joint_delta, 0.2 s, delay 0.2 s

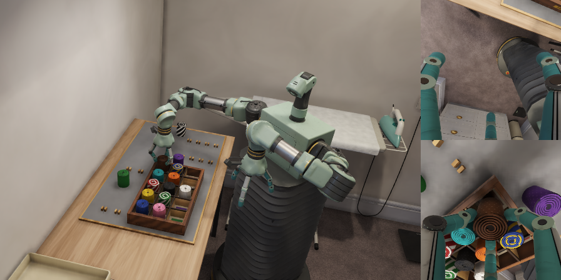R joints 76 66 -70 109 -135 121 26, 439 -380 917, 0 1 -100, -90 43 0, 48, tips 0 -32 146, 27 16 146, -29 16 146. L joints 118 37 -87 107 -109 128 -63, 421 163 1127, 0 0 -100, 0 -100 0, 142, tips 0 82 147, 71 -41 147, -71 -41 147. Torso joints 322. Base. Camera 1242 890 2014, -54 -64 -54, -80 59 10

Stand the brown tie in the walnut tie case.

R454499503500497452524485t500509497i487493495m513494495 B500500500
